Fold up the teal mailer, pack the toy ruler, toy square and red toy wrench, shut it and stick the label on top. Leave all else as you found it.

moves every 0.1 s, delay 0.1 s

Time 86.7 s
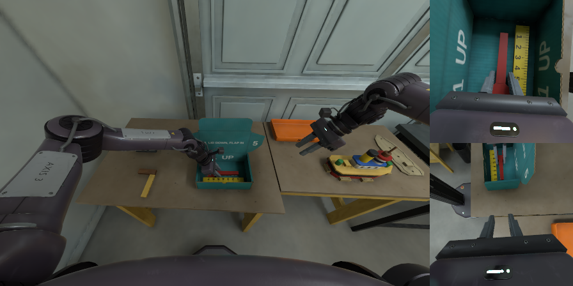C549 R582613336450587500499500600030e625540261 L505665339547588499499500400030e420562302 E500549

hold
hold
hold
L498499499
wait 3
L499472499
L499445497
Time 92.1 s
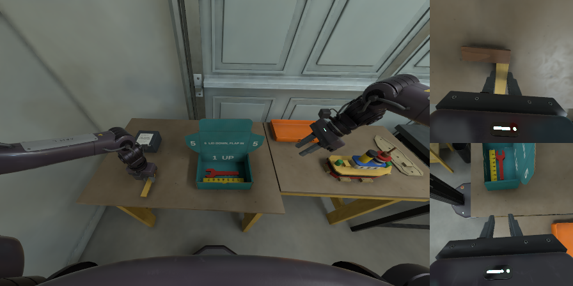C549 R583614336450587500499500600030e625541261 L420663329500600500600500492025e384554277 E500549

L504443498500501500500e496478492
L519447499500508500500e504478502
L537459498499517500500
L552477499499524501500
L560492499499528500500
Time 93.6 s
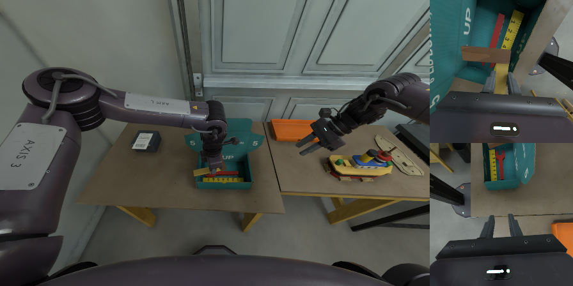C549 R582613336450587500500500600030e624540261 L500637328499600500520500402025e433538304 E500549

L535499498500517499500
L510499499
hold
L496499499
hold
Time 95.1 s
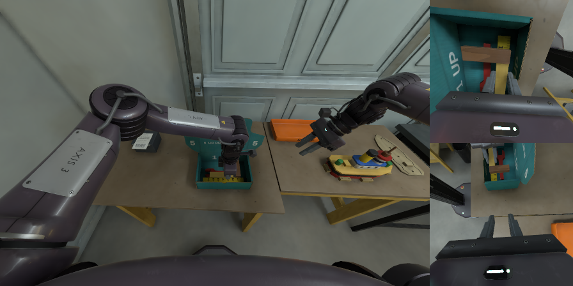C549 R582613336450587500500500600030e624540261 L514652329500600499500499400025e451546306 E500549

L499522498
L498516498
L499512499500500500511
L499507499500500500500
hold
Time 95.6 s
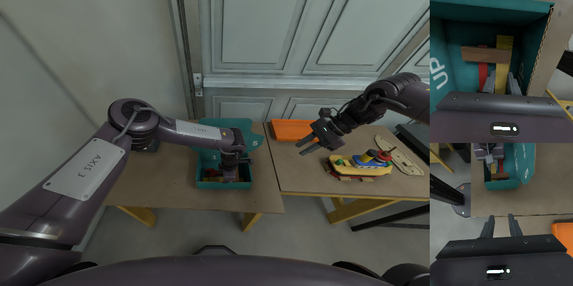C549 R582613336450587500500500600030e624541261 L514663329499600500499500400025e454554306 E500549

hold
hold
hold
hold
hold
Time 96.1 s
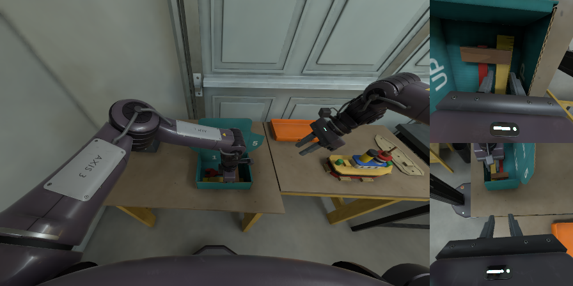C549 R582613336450587500499500600030e624540261 L514663329500600500499500400036e454555306 E500549

hold
hold
hold
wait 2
L498499499
hold
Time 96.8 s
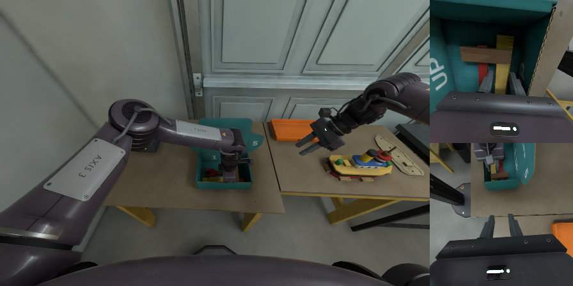C549 R582613336450587500499500600030e624540261 L514663329500600500499500400036e454554306 E500549

hold
hold
L499474499
L499449498
R499499498500499500500 L497439496500500499500
L491442493500500497494
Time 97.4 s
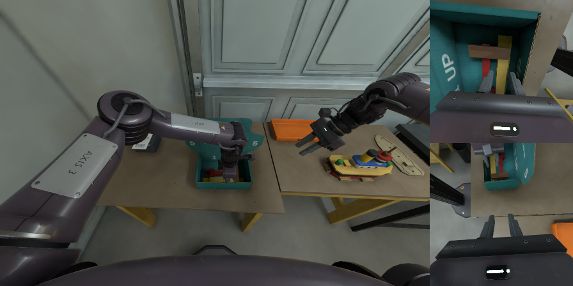C549 R582613336450587500499500600030e624540261 L514652329500600500499500400036e451548306 E500549

L476452495500499492500
L460463498499499487500
L451469500499500484500
L448472500500500483500e420496472
L448474499500500483500e425500463
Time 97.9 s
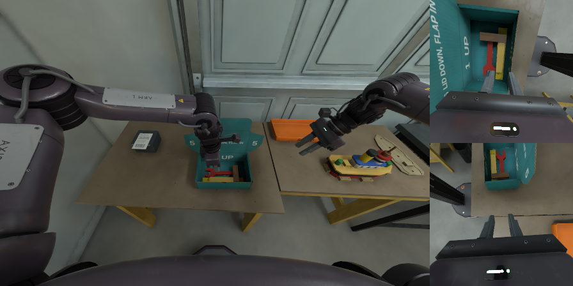C549 R582613336450586499499500600030e624540262 L499628327517598500500500400030e420536301 E500549

L450474499499500483500
L450473499499499483500
L453475500499499484500
R499499499 L470485500500500490500
L489495499500500497500
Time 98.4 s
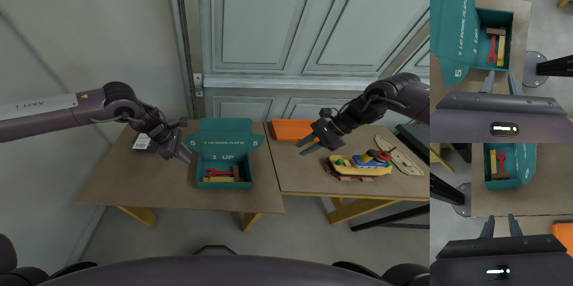C549 R583613337450586499499500600030e625540262 L472614327547588501501500400030e385539276 E500549

hold
hold
hold
hold
R497498497
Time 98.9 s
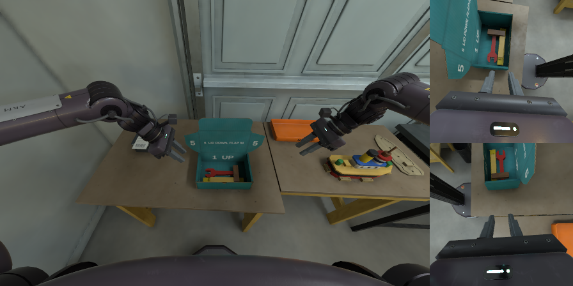C549 R582613337450586499499500600030e624540262 L470613327550587501501500400030e382540273 E500549

R497497497
hold
hold
hold
B496497499
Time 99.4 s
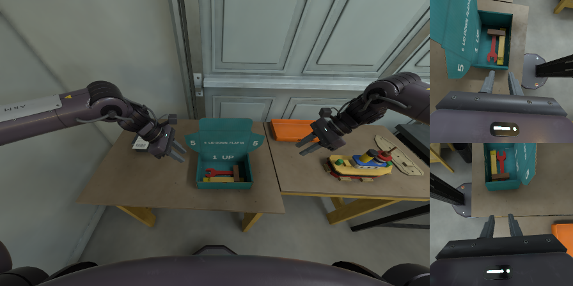C549 R582613336450587499499500600030e625540262 L470613327550587501501500400030e383540273 E500549

B488488498
B480480496
B478479495
B485486496
hold
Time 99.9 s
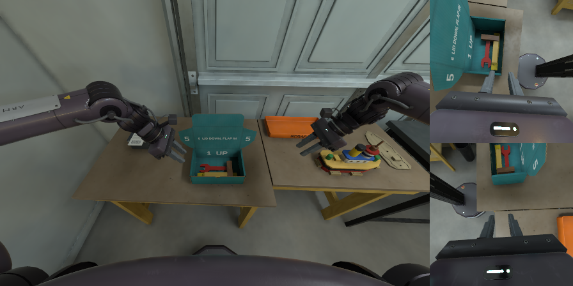C549 R582612336450586500499500600030e624541263 L470612327550587501501500400030e381540274 E500549

hold
hold
hold
hold
R505498492
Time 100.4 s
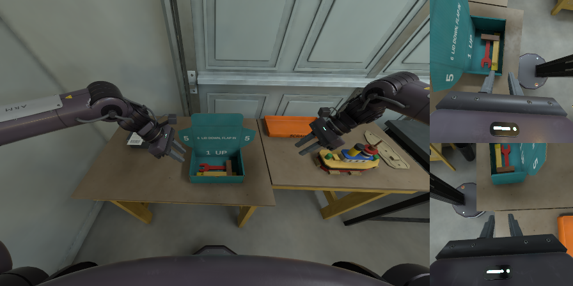C550 R583613336450587499498501600030e626540260 L470613327550587500501499400030e384540271 E500549

hold
hold
hold
L497501501
R490499507 L486499501
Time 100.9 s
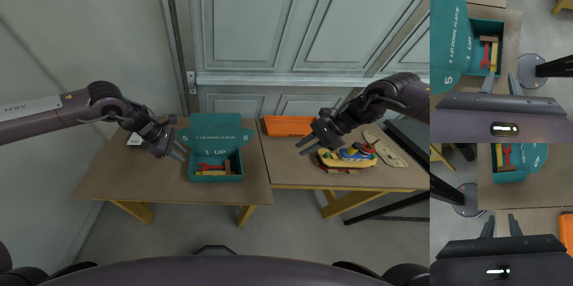C549 R582613336450586499499500600030e625540262 L470613328550587501501500400030e383540273 E500549

R477498521 L466498505
R466499532 L450499509
R461500536 L444500511
R461499537 L445501514
R464499537 L448502516
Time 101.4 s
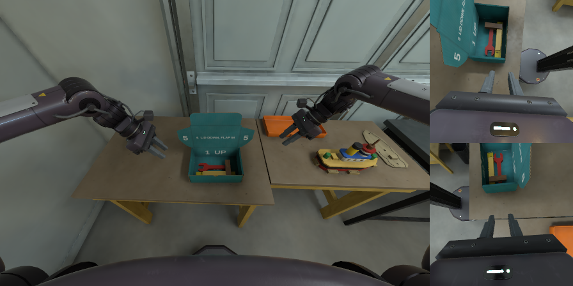C549 R568613351450587499498500600030e617538275 L448613332550587501501500400030e378542266 E500549

R465500536 L464503523500500500500
R465500535 L490506533e518493529
R473499527 L513506542e529490542
R489500512 L525501546
R500500501 L529496545
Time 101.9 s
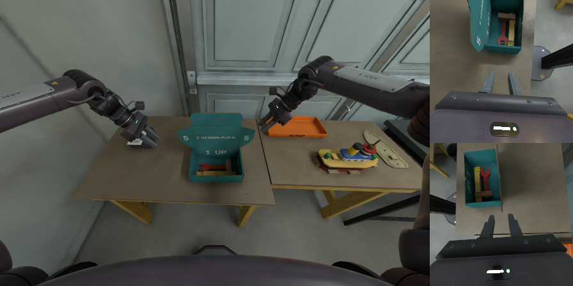C550 R550613368450587499498500600030e600537292 L440615350550586500501500400030e384539273 E500549

L530492544
L524492533
L511497515
L501500502
hold
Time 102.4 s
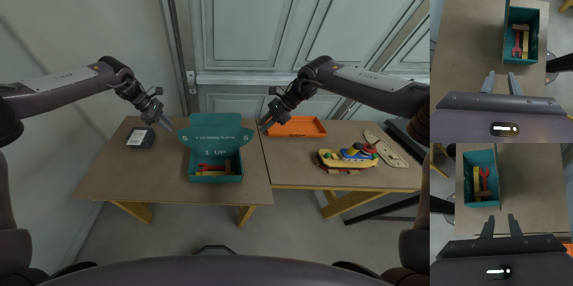C550 R550613368450586499499500600030e599537292 L449613367550587500501500400030e400537290 E500549

hold
L500499498
hold
R502500499 L502499499
R503500499 L502499499
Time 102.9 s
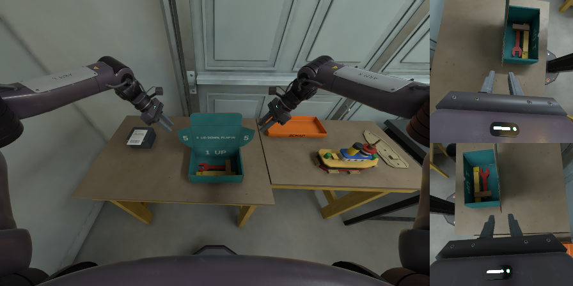C550 R550613368450587499499500600030e599537292 L450613367550587501501500400030e401537290 E500549

R502500498
hold
hold
R494508496499501500500 L505509496500503500500
R487517494 L509518495499506500500
R486521495500501500500 L511521496499505500500
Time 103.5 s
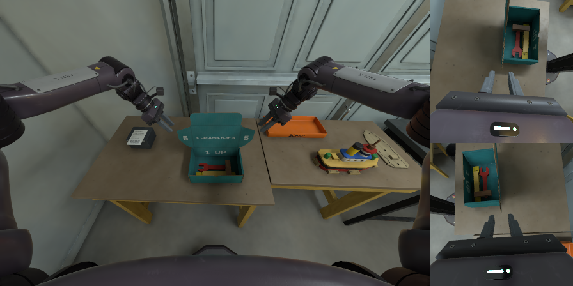C549 R550614368450587499499501600030e599538293 L451614367550587500499500400030e401538291 E500549

R488520498 L511519497
R489519498 L512519497
R489517497 L510517497
R493510498500500500500 L506510497
hold
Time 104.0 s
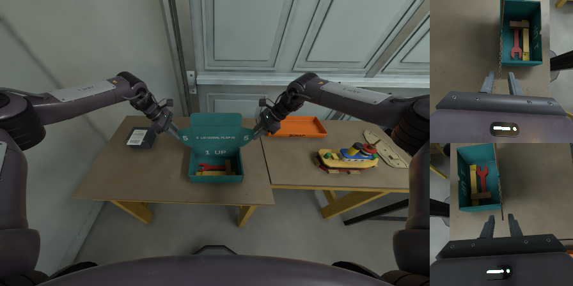C550 R543626367450587499500501600030e599544294 L457625366550587497495499400030e404543294 E500549

hold
R500499498500500500495 L500499499500500500495
L500499499
hold
L500499498500500500495
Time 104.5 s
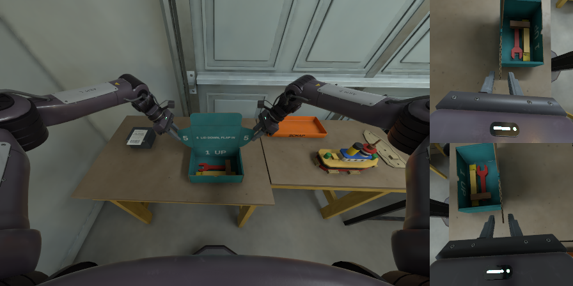C549 R543627367450587499500501600030e598545295 L458626366550587497495499400025e405544294 E500549

R500499499500500500495
L500499498500500500495
R500499498500500500495
L500499498500500500495
R500499498501500500495
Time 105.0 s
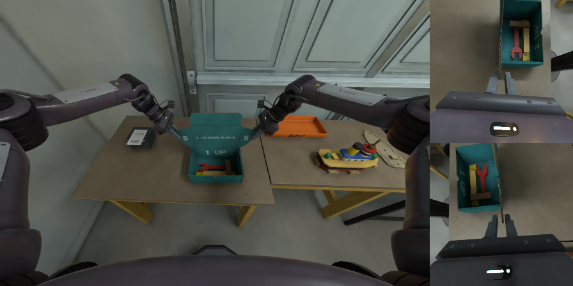C550 R543627367450587499500501600016e598545295 L458626366550587496495499400015e405544294 E500549

L500499499501500500497
R500499499500500500497
L500499498500500500497
R499499498500500500497
hold
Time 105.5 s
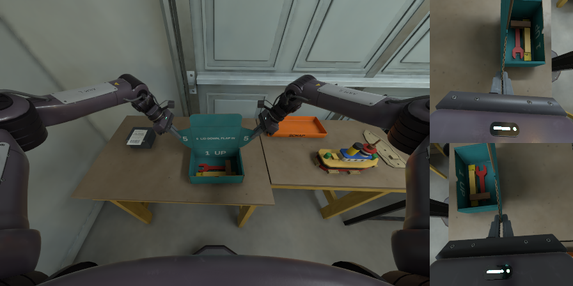C550 R543626367450587499500501600006e598545295 L458626366550587497495499400002e404544294 E500549

hold
hold
L500499498500500500505
R500499499500500500505
R499499498
R498499498
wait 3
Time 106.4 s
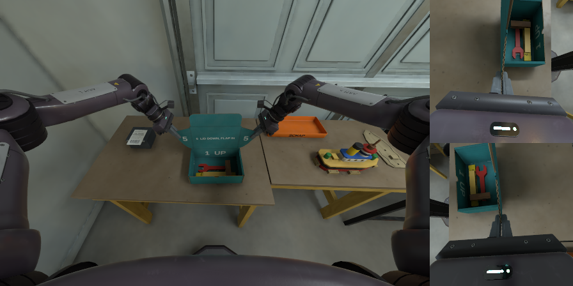C550 R543626367450587499500501600002e598545295 L457626366550587497495499400002e404544294 E500549

hold
R498499492500513500500 L502500493500490500500
R497499485500527499500 L502500488500480500500
R494499480501534500500 L503500485500476500500
R492499481501536500500e526509476 L504500485500475500500
R489500483502537501500 L506500485500471499500
